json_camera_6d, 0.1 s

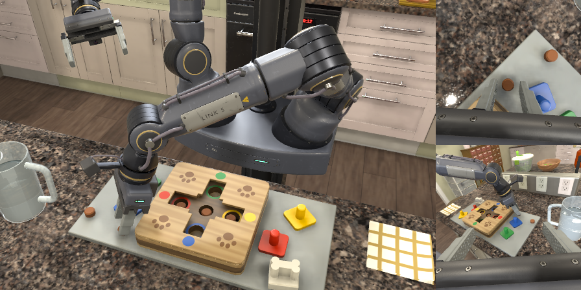R -275 -208 902, 33 82 -47, -94 28 -18, 110. L -191 153 788, -31 81 50, -35 -59 73, 35. Camera 662, -1 -78 -63
{"right": {"position": [-0.275, -0.208, 0.902], "rotation": [0.016, -0.500, -0.866, -0.943, 0.281, -0.180], "gripper": 0.110}, "left": {"position": [-0.191, 0.153, 0.788], "rotation": [-0.881, -0.052, -0.470, -0.354, -0.586, 0.729], "gripper": 0.035}}

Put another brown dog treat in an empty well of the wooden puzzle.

{"right": {"position": [-0.275, -0.208, 0.902], "rotation": [0.016, -0.501, -0.865, -0.943, 0.281, -0.180], "gripper": 0.110}, "left": {"position": [-0.193, 0.163, 0.796], "rotation": [-0.881, -0.052, -0.471, -0.355, -0.586, 0.728], "gripper": 0.035}}
